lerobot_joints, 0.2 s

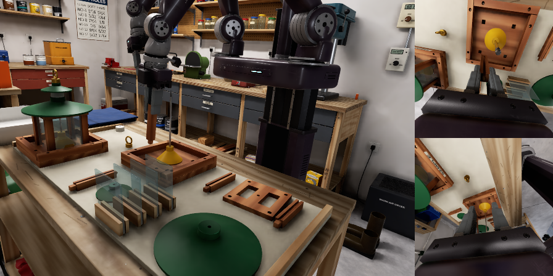R joints 24 12 37 97 24 45 -132, 391 -267 1089, 1 31 -95, -100 0 -1, 36. L joints -23 40 26 78 13 34 22, 476 -19 1007, 0 -14 -99, -18 97 -14, 19. Torso joints 846. Base. Camera 810 690 1175, -58 -75 -31, -80 59 7
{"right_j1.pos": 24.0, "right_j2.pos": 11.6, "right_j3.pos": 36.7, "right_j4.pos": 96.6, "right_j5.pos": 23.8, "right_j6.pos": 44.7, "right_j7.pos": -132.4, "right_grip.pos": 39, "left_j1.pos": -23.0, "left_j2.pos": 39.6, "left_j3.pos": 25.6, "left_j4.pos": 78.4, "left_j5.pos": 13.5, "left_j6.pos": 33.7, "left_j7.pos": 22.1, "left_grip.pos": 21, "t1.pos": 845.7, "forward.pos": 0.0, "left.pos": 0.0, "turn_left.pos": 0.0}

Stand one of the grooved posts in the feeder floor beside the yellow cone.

{"right_j1.pos": 23.9, "right_j2.pos": 11.8, "right_j3.pos": 36.7, "right_j4.pos": 96.5, "right_j5.pos": 23.7, "right_j6.pos": 44.8, "right_j7.pos": -132.3, "right_grip.pos": 38, "left_j1.pos": -21.2, "left_j2.pos": 38.7, "left_j3.pos": 27.7, "left_j4.pos": 82.4, "left_j5.pos": 2.3, "left_j6.pos": 30.2, "left_j7.pos": 31.3, "left_grip.pos": 0, "t1.pos": 845.7, "forward.pos": 0.1, "left.pos": 0.1, "turn_left.pos": 0.0}
